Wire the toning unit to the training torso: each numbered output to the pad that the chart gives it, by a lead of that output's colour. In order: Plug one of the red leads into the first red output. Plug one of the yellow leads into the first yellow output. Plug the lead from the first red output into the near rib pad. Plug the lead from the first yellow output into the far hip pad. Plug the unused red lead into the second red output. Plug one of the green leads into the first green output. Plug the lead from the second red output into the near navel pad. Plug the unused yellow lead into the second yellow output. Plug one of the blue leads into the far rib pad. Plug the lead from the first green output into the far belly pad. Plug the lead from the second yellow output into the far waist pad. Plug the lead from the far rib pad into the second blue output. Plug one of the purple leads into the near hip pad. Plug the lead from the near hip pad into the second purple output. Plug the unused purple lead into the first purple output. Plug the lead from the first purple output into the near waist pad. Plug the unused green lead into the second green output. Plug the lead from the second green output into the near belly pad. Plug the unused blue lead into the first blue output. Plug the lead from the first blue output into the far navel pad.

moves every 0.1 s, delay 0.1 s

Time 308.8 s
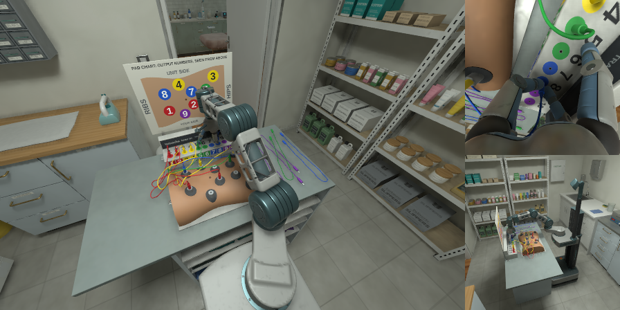C545 R478647426510599509492492599003t500490656i598500656m500513658r403500655e503572358

R502513500
R502514501
hold
hold
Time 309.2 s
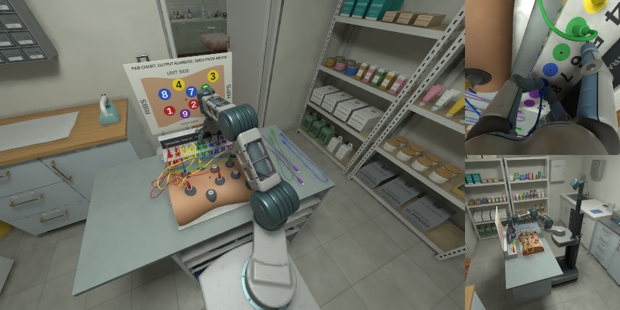C545 R478648426509599509492492599003t500490656i598500656m500513658r403500655e504572358

R502507501
R502504501
R502502501
R502500501
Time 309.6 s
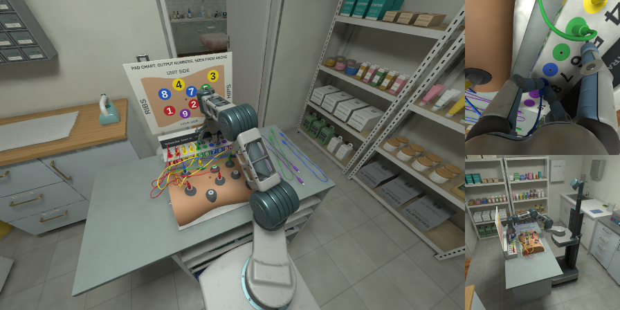C545 R479648426509599508492493599003t500490656i598500656m500513658r403500655e504572357

hold
hold
R502499500
R502498500
hold
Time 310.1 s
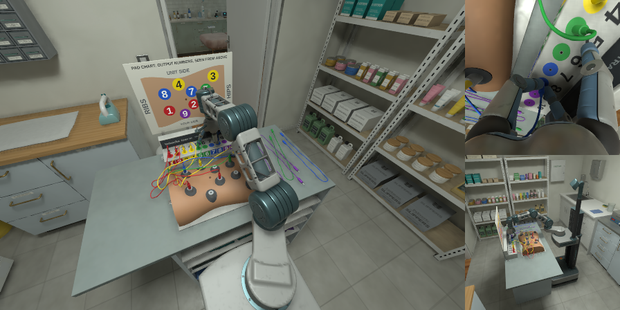C545 R479648425510599508492493599003t500490656i598500656m500513658r403500655e503572357

R502498500
hold
hold
R500500500500500500500
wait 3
Rt500521486i502500499m500465474r499500500
Rt500512492i509500495m500478485r490500495
Rt500498499i519500488m500496496r484500491
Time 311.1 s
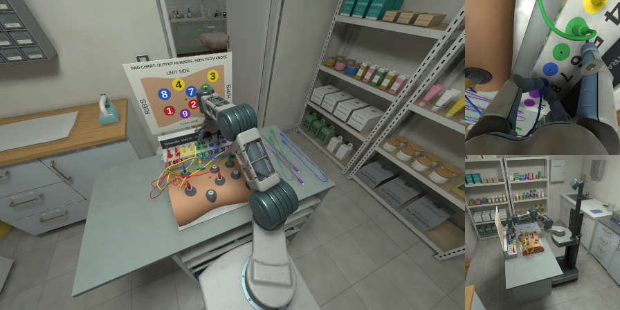C545 R478648425510599508492493599004t500490656i601500655m500513658r400500654e503572357

Rt500491501i518500488m500506499r480500487
Rt500491501i514500490m500507500r485500489
Rt500493501i511500491m500507500r490500492
Rt500498501i507500494m500503501r494500495
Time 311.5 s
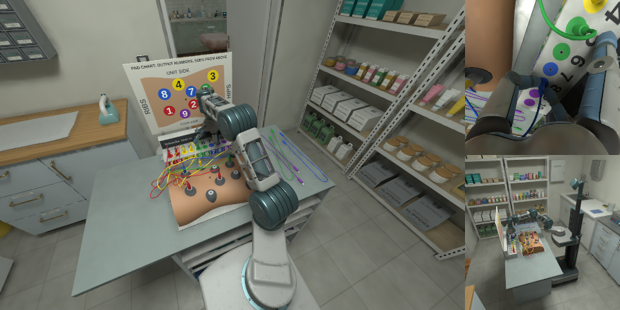C545 R479648426510599508492493599019t500480657i620500642m500519657r381500642e503572357

hold
R501494500t500501500m500499500
R501478500498500502500r498500498
R504465501497502504500r498500499
